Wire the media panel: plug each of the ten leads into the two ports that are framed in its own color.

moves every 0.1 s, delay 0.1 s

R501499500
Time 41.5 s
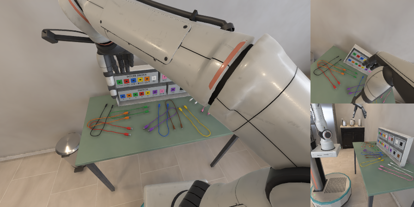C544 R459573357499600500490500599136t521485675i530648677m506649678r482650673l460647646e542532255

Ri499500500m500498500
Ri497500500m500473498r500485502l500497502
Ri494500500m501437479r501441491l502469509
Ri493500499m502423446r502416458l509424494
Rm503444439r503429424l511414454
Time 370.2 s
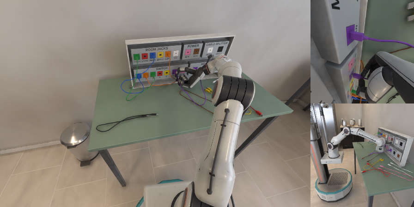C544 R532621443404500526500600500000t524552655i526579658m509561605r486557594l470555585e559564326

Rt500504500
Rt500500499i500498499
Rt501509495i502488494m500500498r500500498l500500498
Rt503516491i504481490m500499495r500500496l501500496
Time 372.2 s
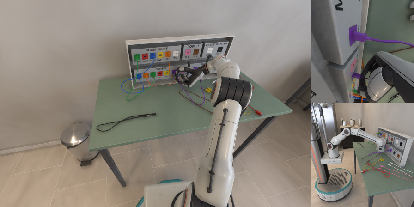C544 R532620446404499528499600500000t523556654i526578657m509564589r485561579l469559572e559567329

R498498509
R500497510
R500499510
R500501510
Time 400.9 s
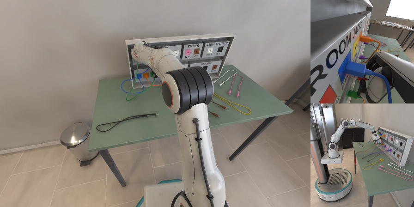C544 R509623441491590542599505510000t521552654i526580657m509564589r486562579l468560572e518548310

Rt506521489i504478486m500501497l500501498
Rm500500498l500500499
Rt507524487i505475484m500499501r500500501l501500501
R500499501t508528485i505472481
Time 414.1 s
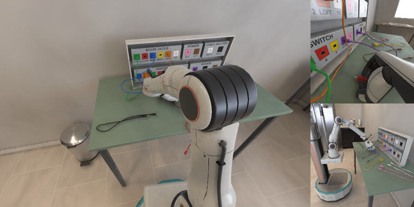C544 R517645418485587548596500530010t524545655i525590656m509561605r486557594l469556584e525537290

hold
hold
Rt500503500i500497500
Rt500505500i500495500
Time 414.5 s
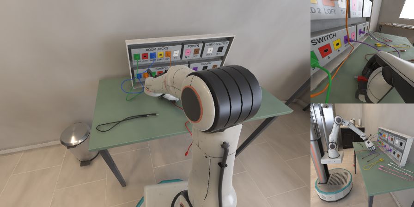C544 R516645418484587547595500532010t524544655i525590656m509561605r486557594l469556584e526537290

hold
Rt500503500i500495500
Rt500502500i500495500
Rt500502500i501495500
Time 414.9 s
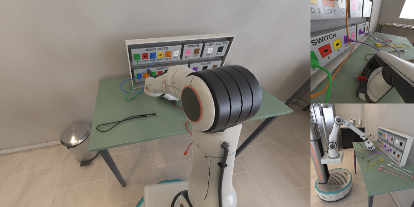C544 R516645418484587547595500532003t524549655i525585657m509561605r486557594l469556584e526537290

Rt500503500i501494500
Rt501505498i501493497m500500499r500500499
Rt503519490i504481489m500500496r500501496l501500497
Rt505531481i506471479m500499495r500500496l501501496
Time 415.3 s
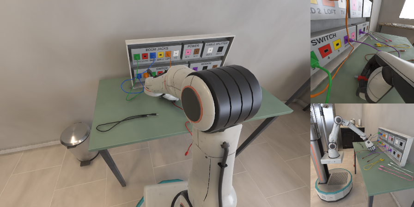C544 R516645418484587547595500532000t524550655i526580657m509561605r486557593l470556584e526537290

Rt505534479i505469478m500500495r500500496
Rm500500495r500500496l501501496
R501498499t506534479m500500496r500500496
R501497499t506533480i506470479m500500496r500501496l501501497
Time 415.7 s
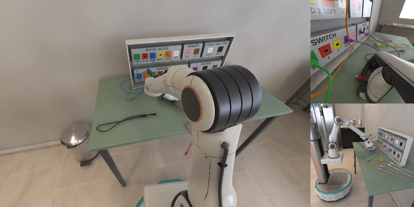C544 R516645418484587547595500532000t524551655i527579656m509561598r486557588l470557579e526537290

R501495499t505529482i505474482m500500496r500501496l500501497
R500491500t504525485i504477485m500500496r500501496l500501497
R500488499t503521488i504481488m500500496r500501496l500501497
R501484499t503517491i503485491m500501496r500501496l500501497
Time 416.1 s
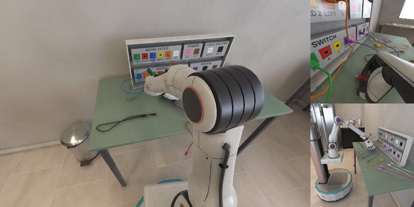C544 R516643418484587547595500532000t524551655i527579656m509561593r486558583l470558575e526536288

R501482499m500501496r499501496l500501497
R501482500
R500484500t502517492i501485492m500502498r499502499
R500489500
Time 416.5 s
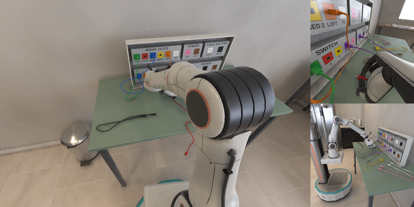C544 R517636418484587547595500532000t524551655i528579656m509562589r486559579l469559572e527535285

hold
R501500499
hold
hold
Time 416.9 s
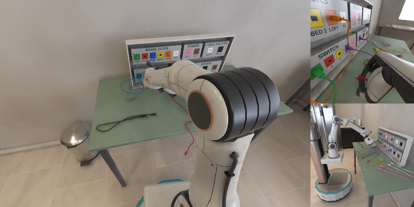C544 R517634418484587547595500532000t524551655i526579656m509564588r486560579l469559572e528535285

hold
R501498499498500504500
R501496499496500509500
R502494499495501513500t502519490i503483490m500500501r500501500
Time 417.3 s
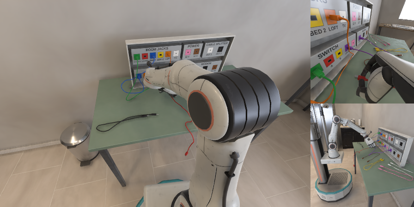C544 R517634418480587545595505532000t524551655i526579656m509564588r486560579l469559572e529535284

R502493499495501516500t503522488i504480488
R501492499494500517500t503525486i502477485
R502492499493500518500t507528483i497477484
R501493500493501518500t509531481i503472480
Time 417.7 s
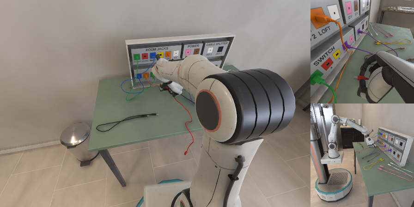C544 R516631417461584538591529529000t521552655i528579657m509564589r486561579l469559572e532535283

R501493500494501518500t509534478i506469476
R501494499494500517500i507469477
R502494498494500518500t508534478
R501494499494500518500
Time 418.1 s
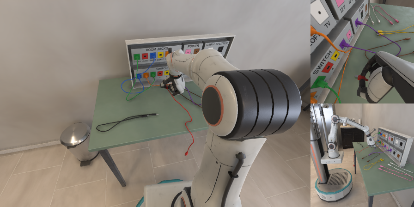C544 R515628417441574531580554524000t522552655i526579657m509564589r486561579l469559572e534535285

R501494499494500518500
R501495498495500518500
R501495498495501518500
R501495498494500518500
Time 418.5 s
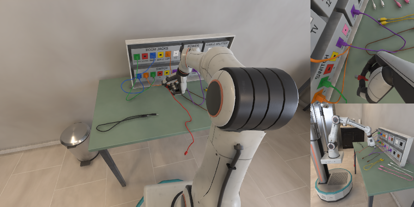C544 R514625416423558527563576518000t522552655i526579657m509564589r486561579l469559572e537536289

R500496498494500518500
R500495499495500518500
R500496498496500518500t507535477i507468476
R500496498496500518500
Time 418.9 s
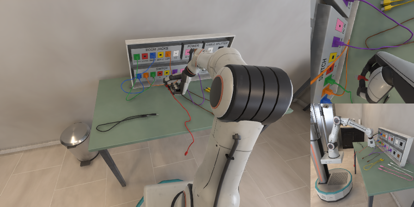C544 R513622416410538523541591511000t522552655i526579657m509564589r486561579l469559572e541539295

R500496498495500518500
R499496498495500518500
R499497500496500518500
R497499509497500516500
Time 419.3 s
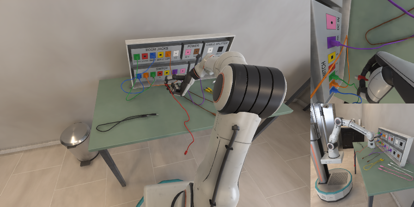C544 R513619416403514522515599503000t522552655i526579657m509564589r486561579l469559572e546542302

R494501520497500513500
R493503527498500507500
R494504528
R495503523
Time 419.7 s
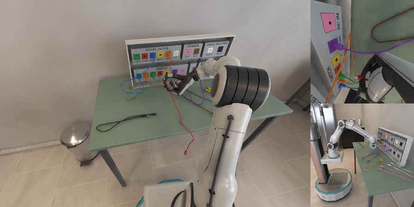C544 R510620425402500521500600500000t522552655i526579657m509564589r486561579l469559572e548550313

R496502517
R497500509
hold
hold
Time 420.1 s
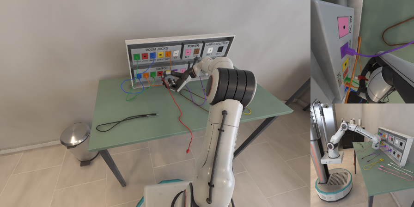C544 R508621431402500521500600500000t522552655i526579657m509564589r486561579l469559572e548553317

hold
hold
hold
R498499504498501500500
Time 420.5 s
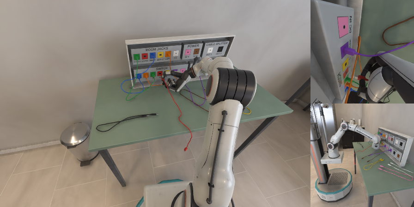C544 R508620431402501522500600500000t522552655i526579657m509564589r486561579l469559572e548553317

R496500510495502499500
R495500512494502499500
R495499511495501499500
R496499509495501499500
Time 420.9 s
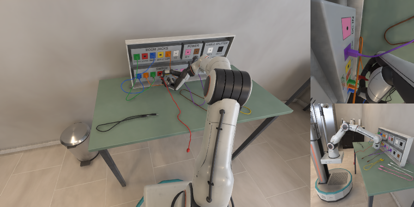C544 R507621436403503524501600493000t522552655i526579657m509564589r486561579l469559572e548556321

R496499509496501499500
R497499508498501499500
R498499506
R499499504
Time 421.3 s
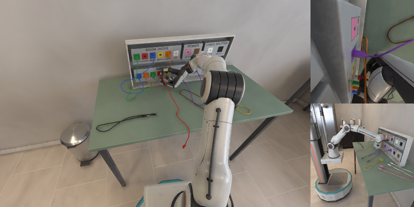C544 R505621440403506525503599488000t522552655i526579657m509564589r486561579l469559572e547559324

R499499503
R500498502
hold
hold
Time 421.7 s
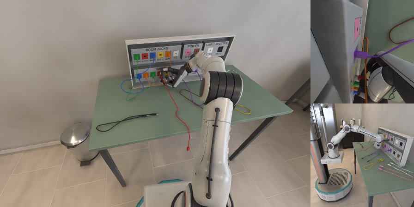C544 R505621441403506525503599488000t522552655i526579657m509564589r486561579l469559572e547559324

hold
hold
R500499499
R501499496
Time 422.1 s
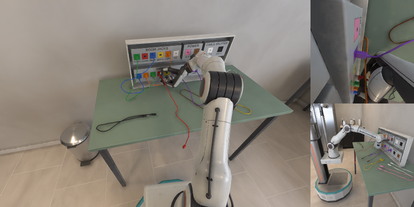C544 R505621441403506525503599488000t522552655i526579657m509564589r486561579l469559572e547559324

R500498496
R498498497
R497499499
R499499501
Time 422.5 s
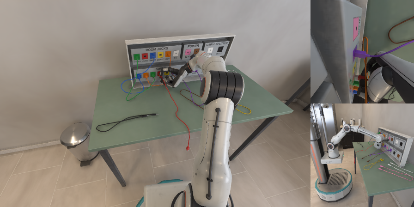C544 R505621440403506525503599488000t522552655i526579657m509564589r486561579l469559572e547558323

R500499501
hold
hold
hold
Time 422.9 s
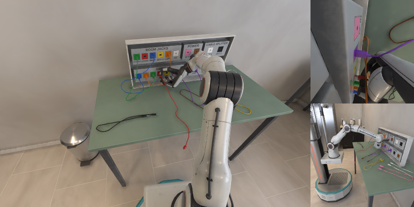C544 R505621440403506525503599488000t522552655i526579657m509564589r486561579l469559572e547559324

hold
hold
R499499499
hold
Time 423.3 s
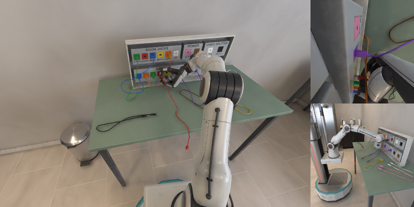C544 R505621440403506525503599488000t522552655i526579657m509564589r486561579l469559572e547559324

hold
hold
hold
hold
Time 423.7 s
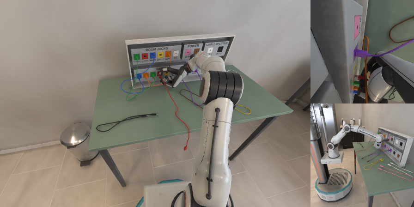C544 R504621440403506525503599488000t522552655i526579657m509564589r486561579l469559572e547559324

hold
R500499500
R500499501
hold
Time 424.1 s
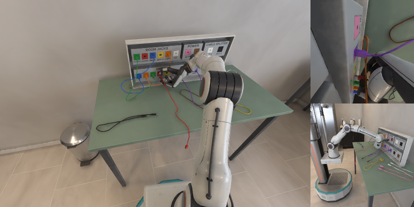C544 R504621440403506525503599488000t522552655i526579657m509564589r486561579l469559572e547559324

hold
hold
R500498498
R501498497
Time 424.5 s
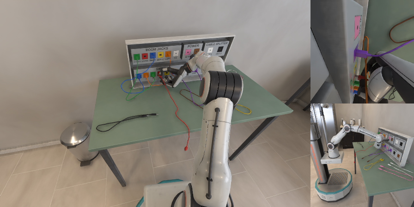C544 R504621440403506525503599488000t522552655i526579657m509564589r486561579l469559572e547559324

R503498497
R504498499
R502498501
R500498502
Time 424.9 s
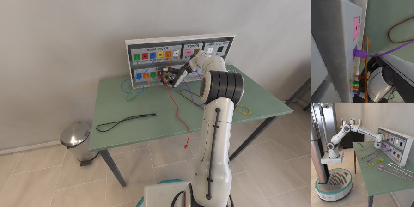C544 R505620440403506525503599488000t522552655i526579657m509564589r486561579l469559572e547559324

hold
R500499500
hold
hold
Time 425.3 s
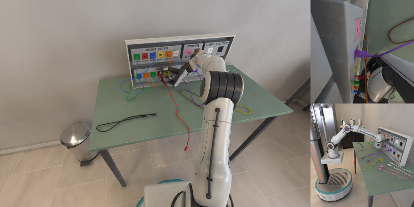C544 R505620441403506525503599488000t522552655i526579657m509564589r486561579l469559572e547559324

hold
hold
R500499498
R500499497
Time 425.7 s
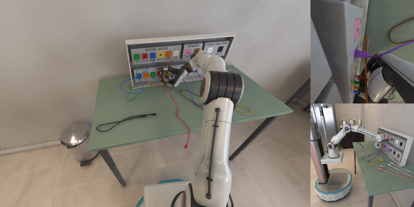C544 R505620441403506525503599488000t522552655i526579657m509564589r486561579l469559572e547559324

R497500497
R495502498
R495502500
R498500501
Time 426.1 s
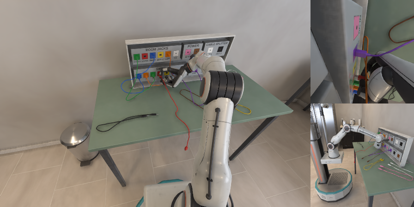C544 R504621440403506525503599488000t522552655i526579657m509564589r486561579l469559572e546558324

R500499501
hold
hold
hold
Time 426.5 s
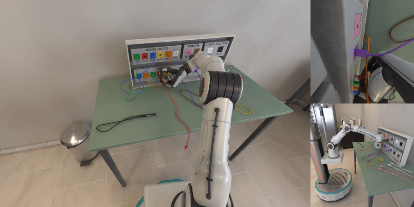C544 R504621440403506525503599488000t521552655i526579657m509564589r486561579l469559572e546559324

R501499498
R502498497
R505496498
R508495500
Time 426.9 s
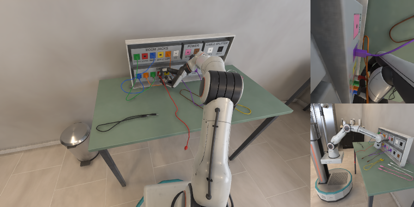C544 R504621440403506525503599488000t522552655i526579657m509564589r486561579l469559572e547558323

R506496501
R501499502t508534479i507469478
R499499502t507530482i506472481m500501498r499502498l500501499
R499499500500499500500t506526485i505475484m500501497r500501497l499501498
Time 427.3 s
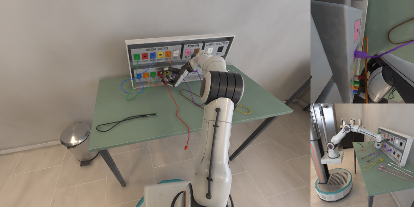C544 R506620441403506525503599488000t522552655i526579657m509564589r486561579l469559572e547559324

Rt505523488i504479487m500501497r500501497
R500499499t505520490i503481489m500500499r500501499
Rt505519490m500500501l501500501
Rt505518491i501483490m500499502r500500501
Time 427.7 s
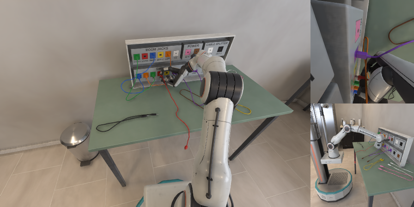C544 R506620441403506525503599488000t522552655i529579657m509565586r486562577l467560570e547559324

R500498498501499501500t505521489i500480488m500499502r500500501l501499502
R501497493504499501500t505524487i497478486m500499502r500499501l501499501
R503498489505499501500t508527485i495477485
R504499487505499501500t509528483i504471480
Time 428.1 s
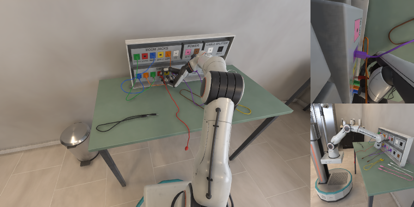C544 R506620439403504524502600491000t519553655i527580658m509564588r486562578l468560571e548557322

R504501487505498501500t510532481i506468477
R503500487506498501500t510535478i508465474
R502500490504499501500
R501499494
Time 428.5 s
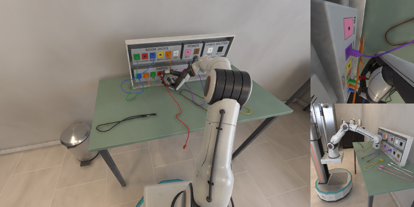C544 R508620434402500522500600499000t520553654i526580658m509564589r486561579l468560571e548553318

Rt510533479i508466475
Rt509530482i507469478m500501499r499501499l501501499
Rt508526486i506473482m500501497r499501497l500501498
Rt507522488i505476485
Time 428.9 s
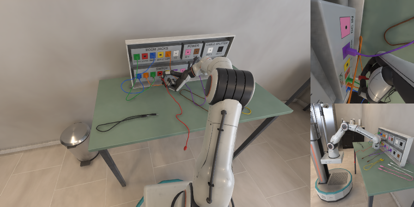C544 R508620433402500522500600500000t520553654i526580658m509564588r486562578l468560571e548553318

Rt507518491i504480488r500501499
R499499502498501499500t507517492i504481489m500500501r500500501l501500501
R498498504496502499500
R497498505494502498500m500499502r500500502l501499502
